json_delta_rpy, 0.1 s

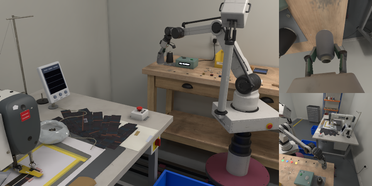R 763 455 992, 23 28 -93, -78 62 -1, 57. Base. Camera -1586 1011 1604, 92 -14 -38, -15 -99 0

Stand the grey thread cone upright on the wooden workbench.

{"arm": {"grip": 0.38}, "base": {"forward": -2.0, "left": -1.8, "turn_left": -0.2}}
